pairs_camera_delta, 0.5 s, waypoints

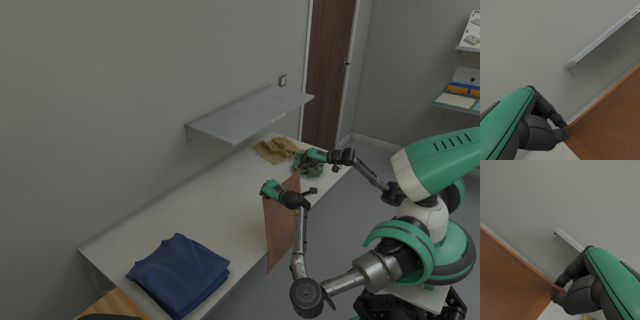R 284 31 1579, -50 55 66, -74 -68 0, 0, tips 14 39 124, 17 51 126, 7 45 63, -10 43 56, -22 42 51. L 111 145 1402, -33 44 84, 49 84 -25, 0, tips 14 -40 125, 16 -53 126, 6 -45 63, -10 -43 56, -22 -41 51. Base. Camera 1170, -2 -85 -53

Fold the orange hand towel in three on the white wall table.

R: position x=-39 y=+27 z=+56 rotation rx=+1.0 ry=-0.1 rz=+1.8 thumb thumb_x=+4 thumb_y=+23 thumb_z=-10 index index_x=+5 index_y=-24 index_z=-12 middle middle_x=+0 middle_y=+0 middle_z=+1 ring ring_x=+0 ring_y=+0 ring_z=+0 little little_x=+1 little_y=+0 little_z=+0 | L: position x=-39 y=+26 z=+56 rotation rx=+1.5 ry=-1.6 rz=+0.6 grip=+1 thumb thumb_x=+5 thumb_y=-29 thumb_z=-13 index index_x=+6 index_y=+28 index_z=-14 middle middle_x=+0 middle_y=+0 middle_z=+0 ring ring_x=+0 ring_y=+0 ring_z=+0 little little_x=+0 little_y=+0 little_z=+0 | base forward=+0 left=+0 turn_left=+0.0
